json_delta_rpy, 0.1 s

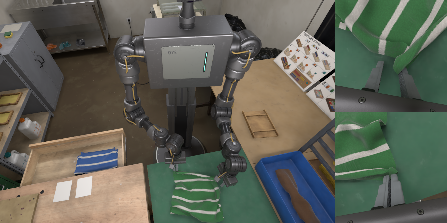R 390 -66 867, 24 0 -97, 0 -100 0, 3. L 468 177 864, 4 -15 -99, -96 -27 0, 31. Base. Camera 784 -81 1864, -63 -1 -77, 2 100 -4

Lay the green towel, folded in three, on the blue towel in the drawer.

{"right": {"grip": 0.05}, "left": {"position": {"x": -0.9, "y": 0.0, "z": 3.0}, "rotation": {"roll": 0.0, "pitch": 0.0, "yaw": 1.5}, "grip": 0.30}}
